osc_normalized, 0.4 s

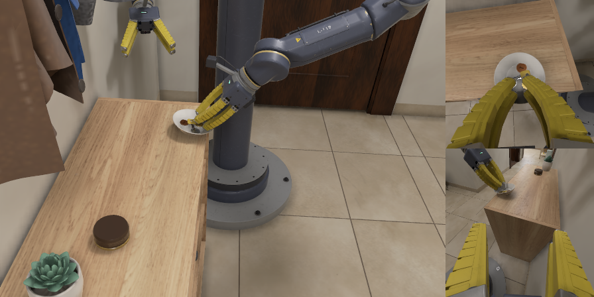R 304 -183 91, 75 48 -46, 54 -84 -1, 110. L 499 67 35, 21 -64 -74, -95 -31 0, 11. Camera 1368 413 653, -76 -25 -60, -34 94 4

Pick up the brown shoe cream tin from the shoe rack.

[0.000, 0.000, 0.000, 0.000, 0.000, 0.000, -1.00, -0.027, 0.079, 0.110, -0.033, 0.033, 0.047, 0.22]
